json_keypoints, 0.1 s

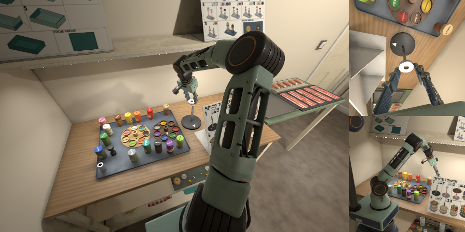R 608 -238 1082, 21 -36 -91, 86 51 0, 46. Base. Head -20 43. Camera -2 106 1576, 69 -25 -68, -35 -94 0
{"arm": {"points": [582.7, -194.5, 1191.4, 579.5, -254.8, 1082.5, 636.8, -221.3, 1082.4]}, "base": [0.0, 0.0, 0.000], "head": [-0.353, 0.745]}

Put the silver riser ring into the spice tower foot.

{"arm": {"points": [587.1, -209.5, 1185.9, 588.1, -268.3, 1077.4, 638.0, -239.1, 1077.5]}, "base": [-0.1, 0.1, 0.000], "head": [-0.352, 0.745]}
